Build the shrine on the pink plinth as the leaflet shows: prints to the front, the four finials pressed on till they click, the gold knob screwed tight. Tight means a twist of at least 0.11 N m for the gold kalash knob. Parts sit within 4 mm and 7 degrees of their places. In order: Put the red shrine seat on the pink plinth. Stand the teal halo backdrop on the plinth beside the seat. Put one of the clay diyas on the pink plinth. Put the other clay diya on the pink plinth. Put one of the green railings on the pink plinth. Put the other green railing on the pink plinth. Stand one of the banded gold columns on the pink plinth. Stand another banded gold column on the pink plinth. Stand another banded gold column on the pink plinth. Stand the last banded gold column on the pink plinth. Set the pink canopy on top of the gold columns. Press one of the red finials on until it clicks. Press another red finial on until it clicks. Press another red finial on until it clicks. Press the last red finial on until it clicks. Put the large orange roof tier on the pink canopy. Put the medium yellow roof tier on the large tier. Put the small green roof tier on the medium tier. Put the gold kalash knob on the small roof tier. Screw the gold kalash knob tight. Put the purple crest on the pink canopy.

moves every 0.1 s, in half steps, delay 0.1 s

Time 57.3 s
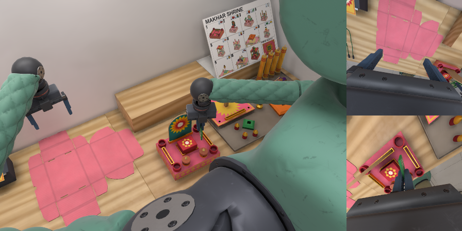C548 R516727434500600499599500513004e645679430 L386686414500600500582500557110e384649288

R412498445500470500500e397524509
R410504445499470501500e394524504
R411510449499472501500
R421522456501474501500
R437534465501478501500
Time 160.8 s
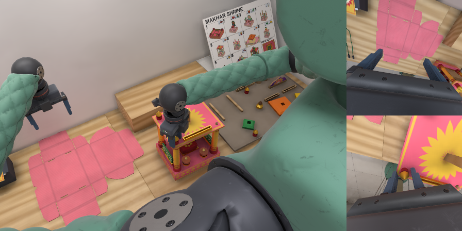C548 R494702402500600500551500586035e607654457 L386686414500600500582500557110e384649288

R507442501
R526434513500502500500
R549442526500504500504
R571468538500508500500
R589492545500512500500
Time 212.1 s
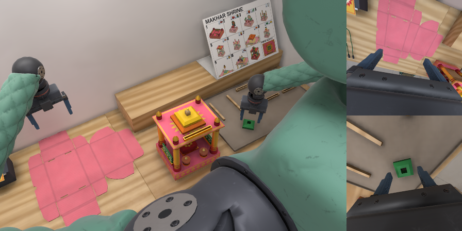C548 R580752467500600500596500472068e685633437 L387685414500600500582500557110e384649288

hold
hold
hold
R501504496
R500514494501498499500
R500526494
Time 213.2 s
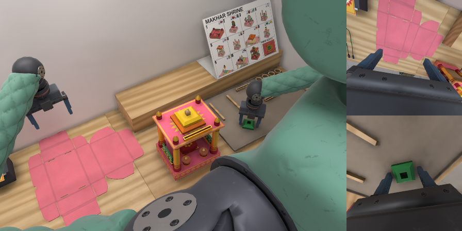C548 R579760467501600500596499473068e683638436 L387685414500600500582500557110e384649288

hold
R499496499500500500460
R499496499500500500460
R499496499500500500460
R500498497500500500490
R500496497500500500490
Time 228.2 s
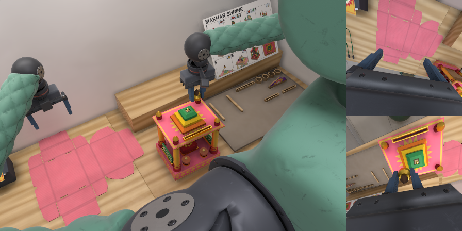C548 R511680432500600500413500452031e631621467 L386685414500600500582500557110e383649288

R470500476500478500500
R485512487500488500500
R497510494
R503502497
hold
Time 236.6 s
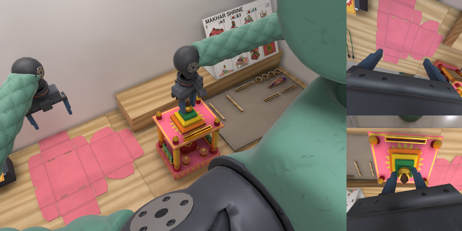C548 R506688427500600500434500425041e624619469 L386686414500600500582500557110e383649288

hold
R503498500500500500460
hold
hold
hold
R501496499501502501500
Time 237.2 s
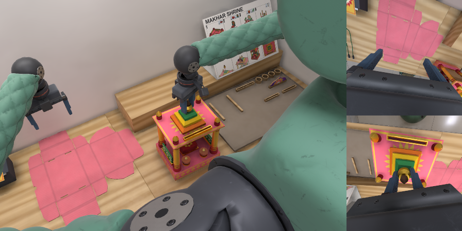C548 R506689427500600500435500424031e624619469 L386686414500600500582500557110e383649288

R501498499501512501500
R503502497500526500500
R504502498500556500500
R503502500500588500500
R503502500500606500500
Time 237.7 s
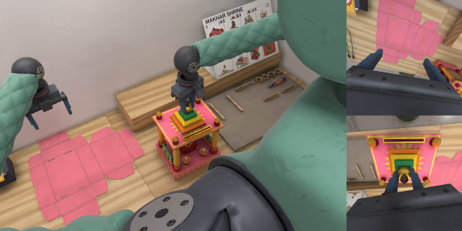C548 R506689427500600500420500441031e625621468 L386686414500600500582500557110e383649288

R503502497500608500500e495528493
R503502497500608500500
R501502499500608500500
R501502499500610500500
R504502498500610500500
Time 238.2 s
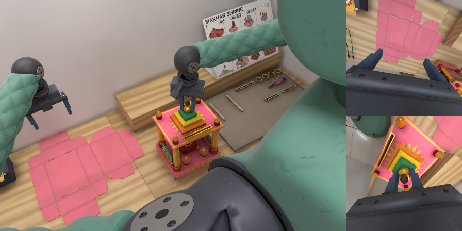C548 R506689427500600500411500545031e626630465 L386686414500600500582500557110e383649288

R504502498500612500500e494530489
R503502497500610500500
R501502499500608500500
R501502499500612500500
R503502497500610500500e495534487
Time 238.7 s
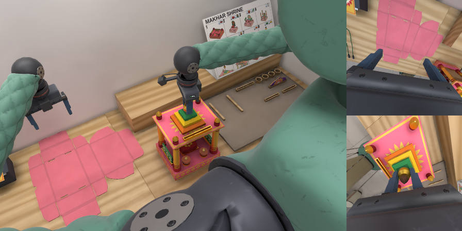C548 R506689427500600500493500600031e627639462 L386686414500600500582500557110e383649288

R503502497500610500500
R501502499500610500500
R501502499500608500500
R504502498500610500500e496536483
R504502498500610500500
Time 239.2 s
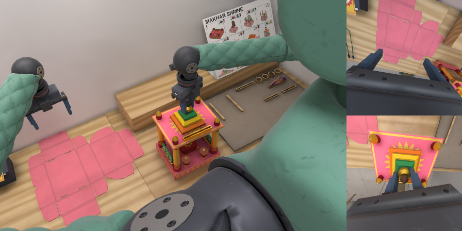C548 R506689427500600500581500558031e627648458 L386686414500600500582500557110e383649288

R503502497500612500500
R501502499500612500500
R501502499500608500500e493540478
R501502499500610500500
R503502500500596500500
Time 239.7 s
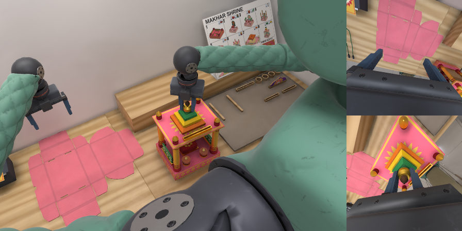C548 R506689427500600500592500460031e627658452 L386685414500600500582500557110e384649288

R504502498500572500500
R503502497500542500500
R503502497500518500500
hold
hold
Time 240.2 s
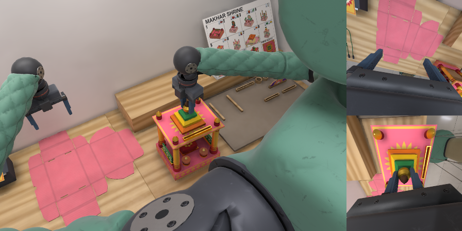C548 R506689427500600500565500424031e627663449 L386686414500600500582500557110e384649288

R503498500
R503496500500500500515
R501496499500500500510
R503496497
hold
R504498498501498501500
R503498500501484501500
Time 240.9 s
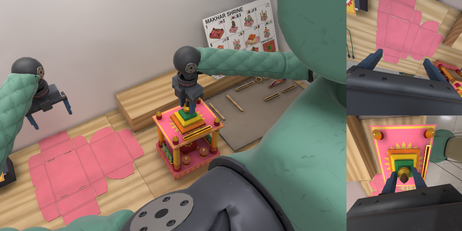C548 R506689427500600500565500424041e627663449 L386686414500600500582500557110e383649288

R503498500500466500500e495480514
R503498500500434500500
R503496500500406500500
R503496497499396499500
R501498499500392500500
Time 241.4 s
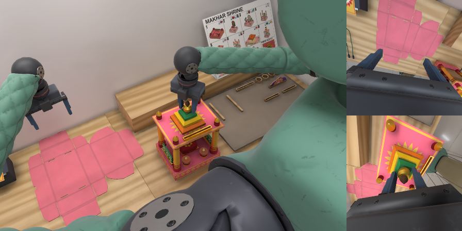C548 R506689427500600500592500462041e627657453 L386686414500600500582500557110e384649288

R503498500499390501500e493458523
R504496498500390500500
R501496499500390500500
R501498499500390500500
R503498500500390500500e492464517
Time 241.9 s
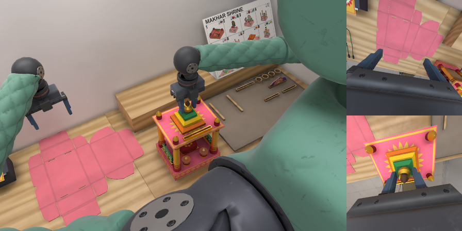C548 R506689427500600500574500567041e627645459 L386686414500600500582500557110e383649288

R504498498499392499500
R504496498499394499500
R501496499500392500500
R501498499500390500500e489468515
R501498499500390500500
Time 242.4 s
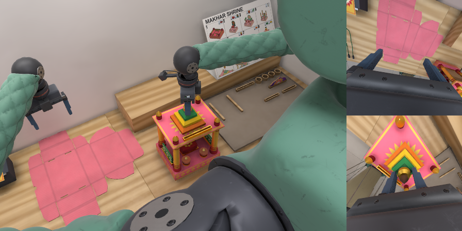C548 R506689427501600500482500598041e626636463 L386686414500600500582500557110e383649288

R501496499499390501500
R504496498500392500500
R504498498500392500500
R501498499500392500500e489472512
R501498499500390500500
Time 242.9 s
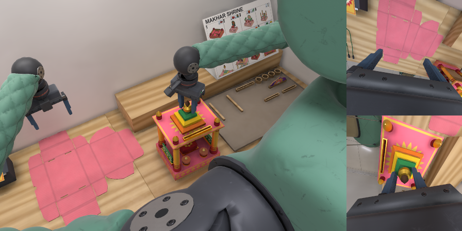C548 R506689427500600500407500536041e625628466 L386686414500600500582500557110e383649288

R503496500500390500500
R503498500500392500500
R501498499500398500500e491472510
R503498497500412500500
R501496499499436501500
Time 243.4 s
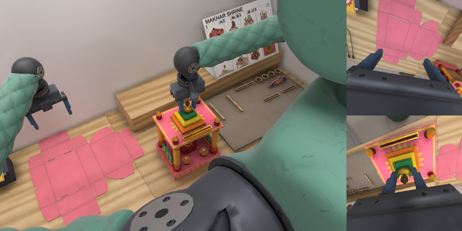C548 R506689427500600501419500441041e624620469 L386686414500600500582500557110e383649288

R503496500499466501500
hold
hold
R503498497500502500460
hold
hold
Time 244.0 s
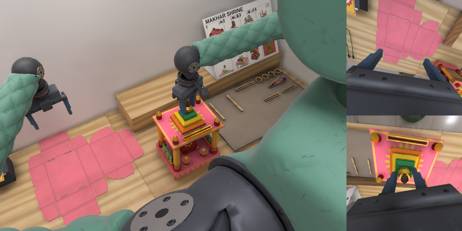C548 R506689427500600500434500425041e624619469 L386686414500600500582500557110e383649288

R501498499
hold
hold
R503498500500502500500
R503500500500514500500
R501502499500534500500
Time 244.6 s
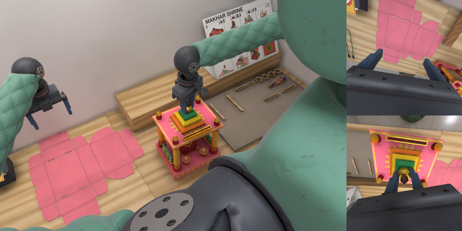C548 R506689427500600500431500428031e625620469 L386686414500600500582500557110e383649288

R501502499500566500500
R503504500500594500500
R504504498500608500500
R504504498500608500500e494528492
R503504500500612500500
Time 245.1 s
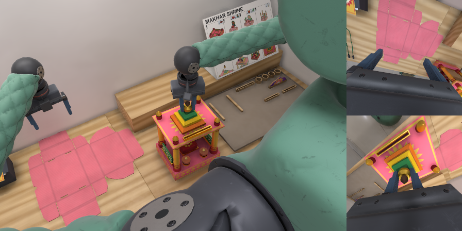C548 R506689427500600500400500503031e626626467 L386686414500600500582500557110e383649288

R503502500500610500500
R503504497500610500500
R503504497500608500500
R504504498500612500500e494530489
R503504500500612500500
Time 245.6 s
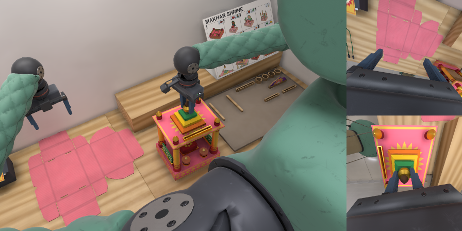C548 R506689427500600500451500587031e626634464 L386686414500600500582500557110e383649288

R503502500500608500500
R504504498500610500500
R503504497500610500500
R503504497500610500500e494534486
R503504497500610500500
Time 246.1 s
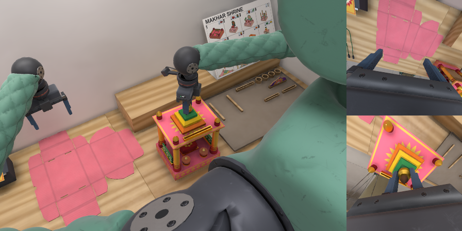C548 R506689427500600500548500588031e627643460 L386686414500600500582500557110e383649288

R503504500500612500500
R504502498500610500500
R504502498500610500500e496540480
R503502497500610500500
R501504499500612500500
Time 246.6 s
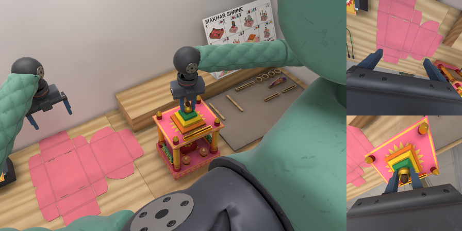C548 R506689427500600500599500514031e627651456 L386686414500600500582500557110e384649288

R503502497500610500500e493542478
R503502497500606500500
R501502499500588500500
R501502499500564500500
R503502497500534500500
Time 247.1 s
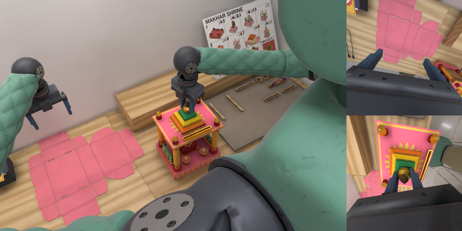C548 R506689427500600500568500427031e627663449 L386686414500600500582500557110e383649288

R504502498500512500500
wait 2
R501500499
R501498499500500500515
R504498498500500500510
R504498498
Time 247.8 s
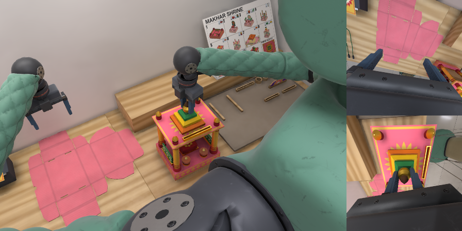C548 R506689427500600500564500423037e627663449 L386686414500600500582500557110e384649288

hold
R501496499501498501500
R501496499501484501500
R504498498500466500500
R504498498500434500500e497468521
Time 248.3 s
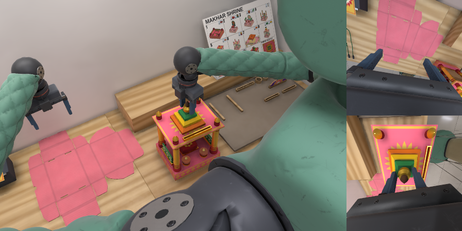C548 R506689427500600500570500429041e627662450 L386686414500600500582500557110e383649288

R503498500500404500500
R503496500500392500500
R503498500499390499500
R503498500500388500500e493458523
R501498499499388501500
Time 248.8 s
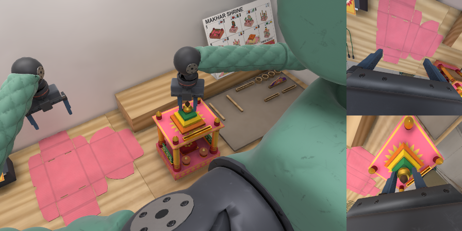C548 R506689427501600500599499512041e627651456 L386686414500600500582500557110e383649288

R503496497500390500500
R503496497500390500500
R503496500500388500500e491462519
R503498500500388500500
R503498500500388500500
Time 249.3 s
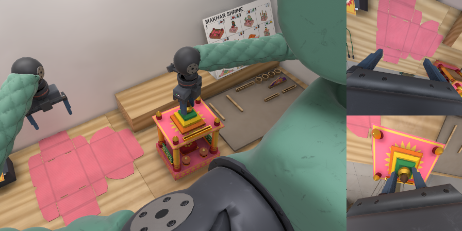C548 R506689427500600500540500592041e627641461 L386686414500600500582500557110e383649288

R501498499500388500500
R501496499500392500500
R503498497500392500500e488468513
R503496500500390500500
R503496500500388500500
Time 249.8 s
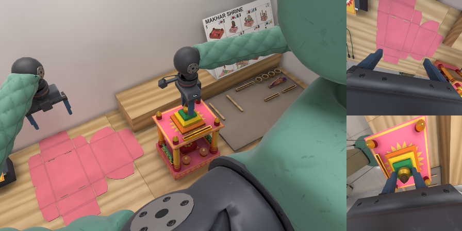C548 R506689427500600500440500580041e626632465 L386686414500600500582500557110e383649288

R503498497500392500500
R503498497500392500500
R503498500500390500500e488470511
R503496500500388500500
R501496499500392500500
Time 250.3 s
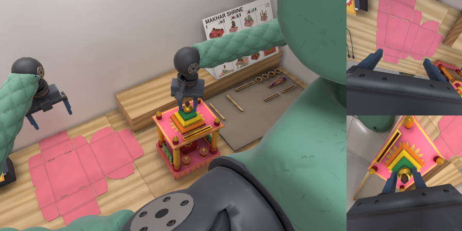C548 R506689427500600500400500499041e625626467 L386686414500600500582500557110e383649288

R503498497500392500500
R501498499500412500500
R501498499500438500500
R503496500500468500500
hold
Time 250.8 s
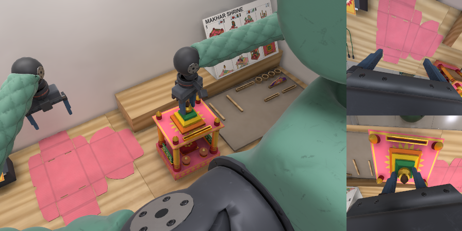C548 R506689427500600500438500422041e624620469 L386686414500600500582500557110e383649288

hold
R503498497500500500460
hold
hold
hold
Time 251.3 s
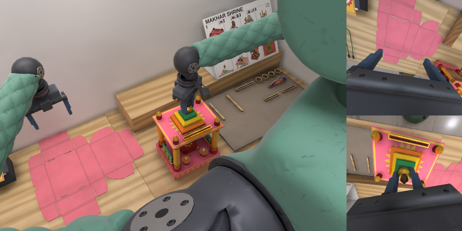C548 R506689427500600500439500421031e624620469 L386686414500600500582500557110e383649288

R501500499499502501500
R503504500499516501500e494500500
R503510500500536500500
R501510499500566500500
R504510498500594500500
R503510500500606500500
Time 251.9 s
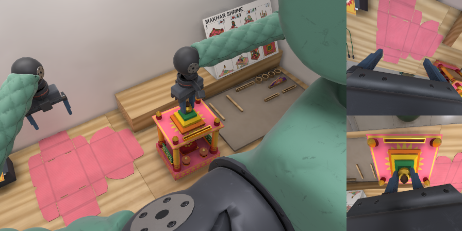C548 R505689427500600500415500448031e624622468 L386686413500600500582500557110e384649288

R503510500500612500500
R503510500500610500500
R504510498501612501500
R504510498500610500500e498532490
R504510498500610500500
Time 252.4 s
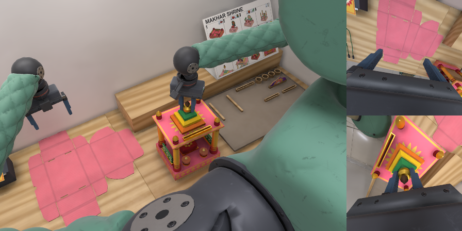C548 R506689427500600500411500545031e626630465 L386686414500600500582500557110e384649288

R504510498500612500500
R504510498500610500500
R504510498500610500500
R504510498500608500500
R504510498500612500500e498536485
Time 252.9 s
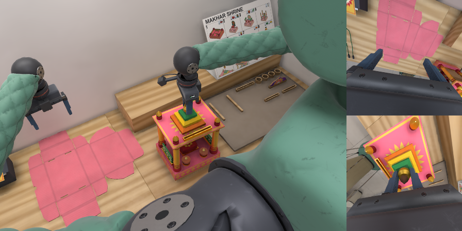C548 R506689427500600500493500600031e627640462 L386686414500600500582500557110e383649288

R503510497500610500500e495534485
R503510497500610500500e496538483
R504510498500610500500
R504510498500612500500
R504510498500610500500
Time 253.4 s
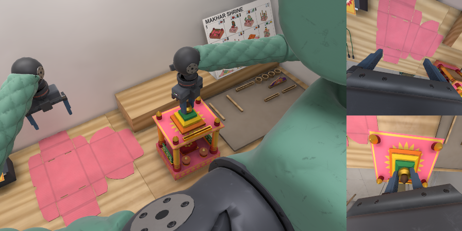C548 R506689427500600500582500558031e627649457 L386686414500600500582500557110e384649288

R504510498500610500500
R503510497500610500500e493542478
R503510497500610500500e493542478
R504510498500604500500e493544475
R504510498500590500500e493540475
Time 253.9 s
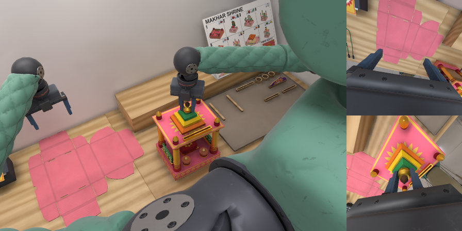C548 R506690427500600500592500461031e627659452 L386686414500600500582500557110e383649288

R503510497500566500500
R503510497500534500500
R501510499500514500500
R503510500
hold
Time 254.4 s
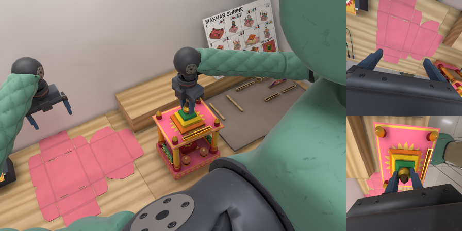C548 R505690427500600500570500428031e627663449 L386686414500600500582500557110e384649288

hold
R504504498500498500500
R504500498500494500500
R504498498
R503498497500498500514
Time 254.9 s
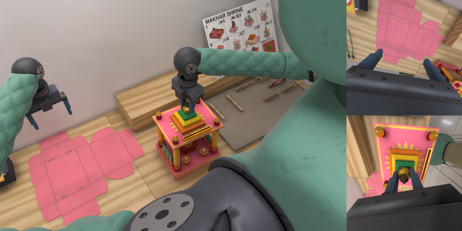C548 R506690427500600500571500430031e627663449 L386686414500600500582500557110e384649288

hold
hold
hold
hold
R503492500
R503484500
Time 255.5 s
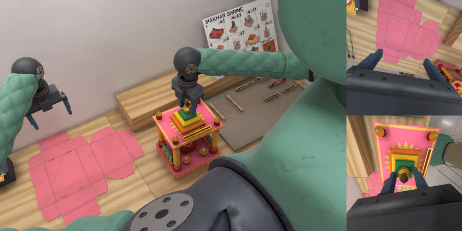C548 R506689427500600500572500430045e627663449 L386685414500600500582500557110e383649288

R503470500
R503458500e487468523
R501448499e488444537
R504446501500498500500e491432540
R520446513500488500500e515426538
